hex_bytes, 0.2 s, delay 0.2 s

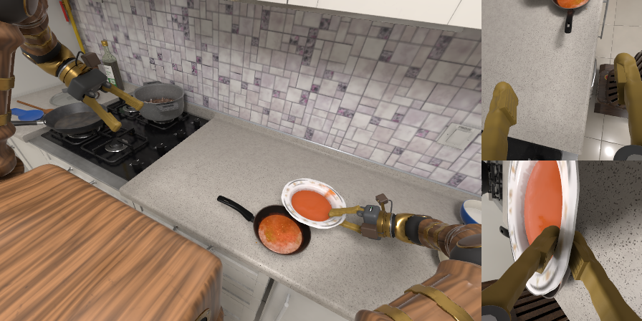R 327 539 405, -68 51 53, 41 86 -31, 6. L -271 292 508, 75 66 -10, -11 -2 -99, 100. Camera 624, 5 64 77, 100 -7 0

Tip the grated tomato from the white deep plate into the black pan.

800800800800800800FF1800800800800800800000
